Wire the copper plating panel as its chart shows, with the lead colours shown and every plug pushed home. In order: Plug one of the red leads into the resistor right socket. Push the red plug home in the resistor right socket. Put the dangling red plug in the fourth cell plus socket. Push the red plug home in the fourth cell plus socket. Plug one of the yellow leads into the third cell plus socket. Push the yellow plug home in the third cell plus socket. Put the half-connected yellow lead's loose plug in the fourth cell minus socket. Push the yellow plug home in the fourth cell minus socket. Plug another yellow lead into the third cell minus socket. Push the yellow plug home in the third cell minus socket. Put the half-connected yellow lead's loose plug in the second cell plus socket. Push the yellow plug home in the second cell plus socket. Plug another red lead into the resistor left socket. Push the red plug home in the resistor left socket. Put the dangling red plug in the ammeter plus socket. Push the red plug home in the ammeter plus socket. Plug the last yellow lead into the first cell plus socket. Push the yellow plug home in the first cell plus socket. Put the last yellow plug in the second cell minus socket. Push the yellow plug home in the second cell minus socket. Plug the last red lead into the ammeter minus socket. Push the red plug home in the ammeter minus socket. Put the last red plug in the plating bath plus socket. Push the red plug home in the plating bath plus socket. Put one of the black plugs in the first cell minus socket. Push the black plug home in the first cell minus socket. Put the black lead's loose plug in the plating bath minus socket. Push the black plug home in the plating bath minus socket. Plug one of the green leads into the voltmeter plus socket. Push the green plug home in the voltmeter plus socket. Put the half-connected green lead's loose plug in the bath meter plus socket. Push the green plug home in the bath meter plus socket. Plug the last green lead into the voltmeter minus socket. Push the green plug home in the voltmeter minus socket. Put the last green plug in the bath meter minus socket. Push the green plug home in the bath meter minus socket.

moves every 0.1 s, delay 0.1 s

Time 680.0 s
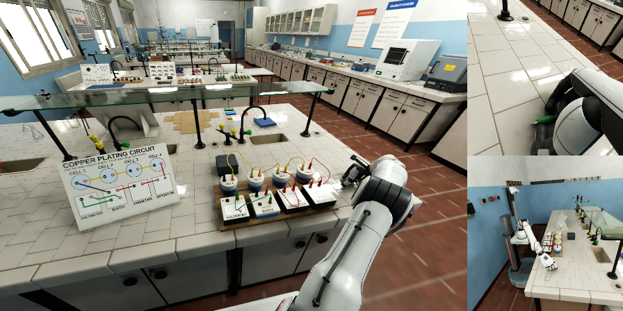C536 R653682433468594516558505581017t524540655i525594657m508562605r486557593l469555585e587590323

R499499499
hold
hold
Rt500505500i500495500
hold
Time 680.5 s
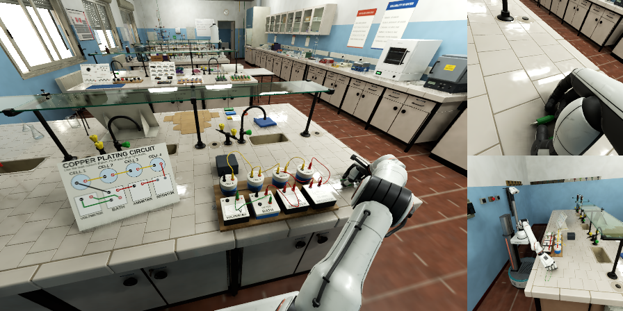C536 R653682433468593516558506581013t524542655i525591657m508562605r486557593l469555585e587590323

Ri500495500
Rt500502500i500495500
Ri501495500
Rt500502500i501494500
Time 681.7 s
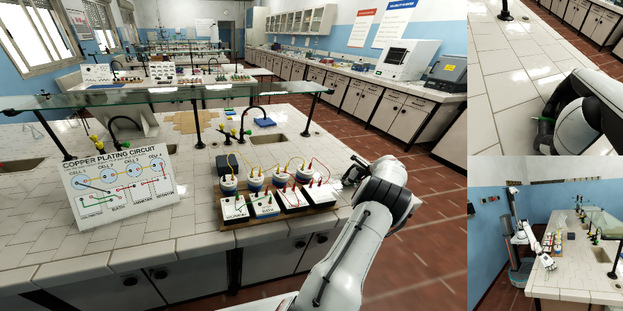C536 R653682433468594516558506581000t525550654i527577656m509562601r486557591l470556582e588590323

R499500499m500500495r500500496l501501496
Rt500504499i500498500m500500496r500500496l501501497
Ri500497500m500500496r500500496l501501497
Rt500505498i500496499m500500496r500501496l500501497
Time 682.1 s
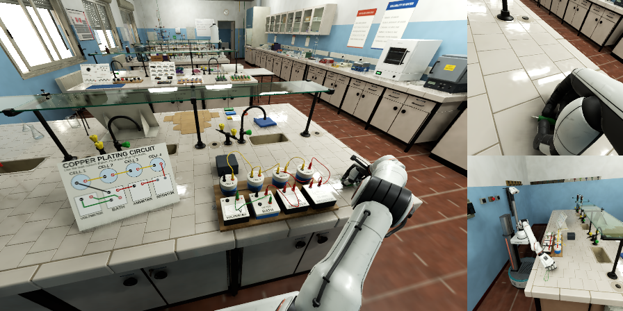C536 R653682433468594516558505581000t525550654i527577656m509562597r486558586l470557578e588590323

Rt500506498m500500496r499501496l500501497
Rt501507497i501495497m500500496r499501496l500501497
Rt501508497i501494497m500501496r499501496l500501497
Ri501493497m500501497l500501497
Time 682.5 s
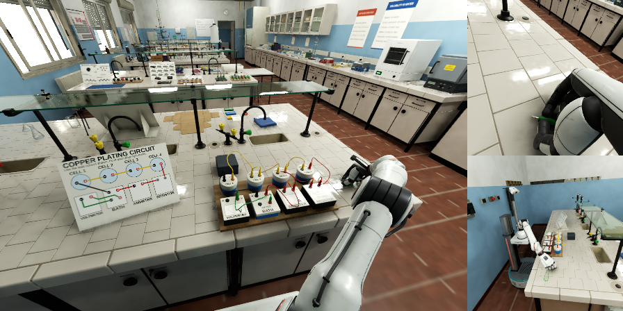C536 R653682433468593516558505581000t525550654i526577656m509563591r486559581l469559574e588590323

Rt500509496m500502498r500502498
Ri501492497r500502499
Rr500502499
R499496499
R499491499500500499500
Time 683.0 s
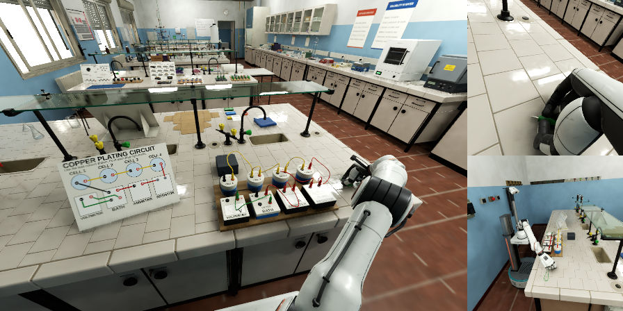C536 R653682433468593516558506581000t525551654i526576656m509564589r486561579l469559572e588590323

R498482500499499497500t501508497i501494497
R498471500499498495500t501505498i501496498m500500499
R497460500498496492500t501506498
R496448500496494488500t501507497i501494497
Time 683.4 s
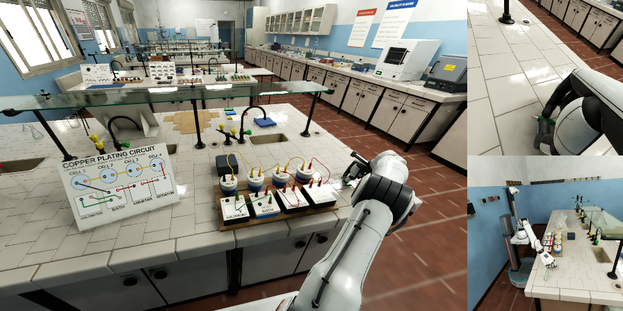C536 R653671433475596514556502583000t525551654i526577657m509564588r486561579l469559572e584584322

R495440500494493484500i501493496
R495437500493492482500t501508496m500500501
R494438500493491481500t501509496i502492496
R495439500493490480500t501510496i502491496
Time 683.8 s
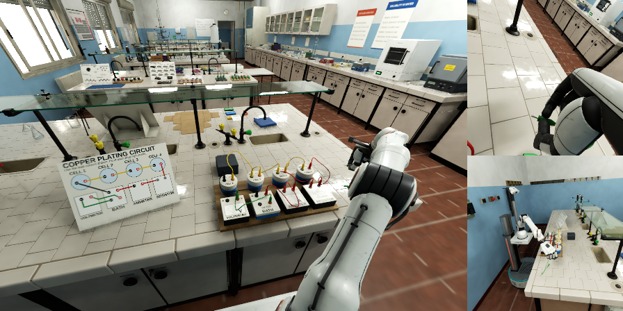C536 R653649433496600505547497588000t525551654i526577657m509564589r486561579l469559572e576574320

R495438500493490480500
R494438500492491480500
R494438499492491479500
R494439499493491479500
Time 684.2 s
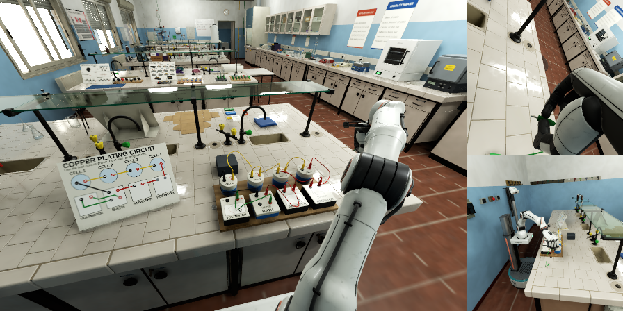C536 R652622434526597497532494594000t525552655i527576657m509564589r486561579l469559572e568567318

R494440497493492480500
R494439493493493480500
R493447483493497482500
R491461465494506488500t501508496i501492496
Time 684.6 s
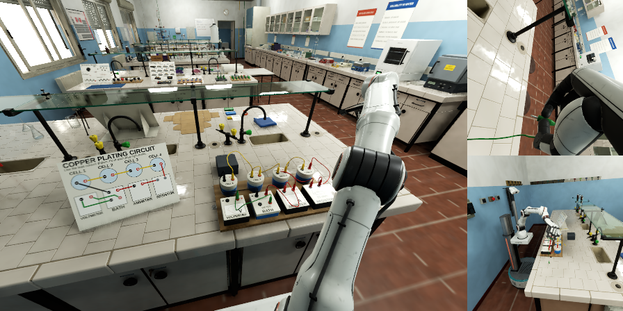C536 R652596432554584493519496598000t525552655i527576657m509564589r486561579l469559572e560561315

R489478452496513493500t501509496i501491495
R489491445498517497500
R489500442499519499500
R490503440499521500500
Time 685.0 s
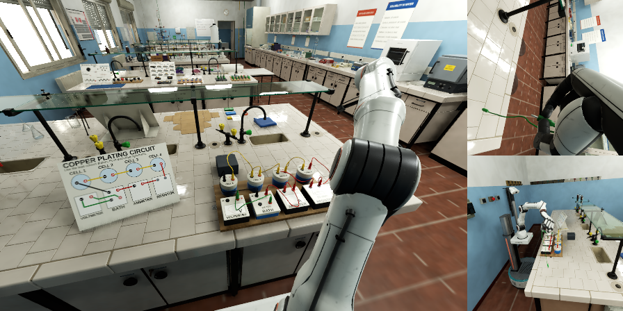C536 R648587411559578479537497593000t525552655i526576657m509564589r486561579l469559572e550549300

R490502439498522501500
R490502440498521501500
R490503439498522501500
R490503437498522501500
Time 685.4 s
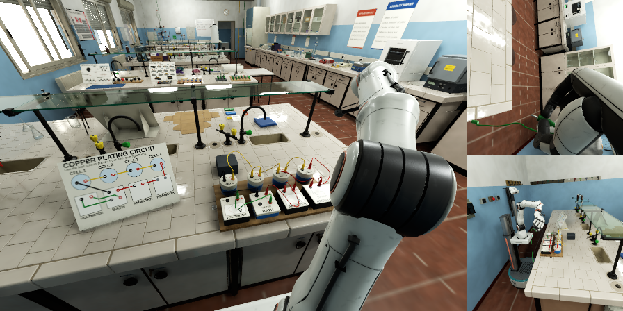C536 R644588384550578463563496577000t525552655i526576657m509564589r486561579l469559572e543544287

R491503439498522501500
R492503442498521500500
R492503449498519501500
R493502457498516501500
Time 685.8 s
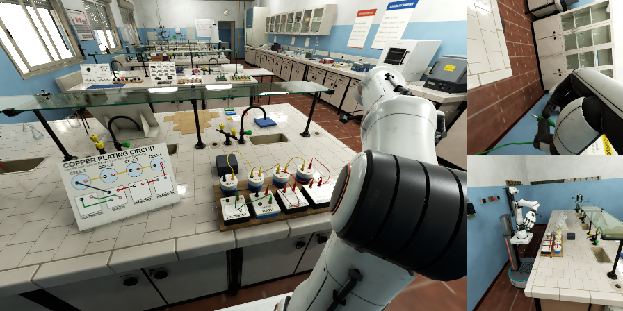C536 R640589355535578449585496552000t525552655i526576657m509564589r486561579l469559572e538542278

R494502465498513501500
R495502473499510501500
R496502481499507501500
R498501491
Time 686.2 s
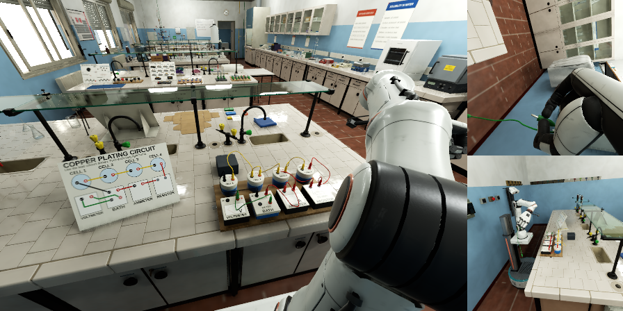C536 R637590342527578444592497540000t525552655i526576657m509564589r486561579l469559572e536541274

R499501498498502500500
Rt500508496i501492496
Rt500505497i501495497m500500499
Rt500504498i501496498m500499500
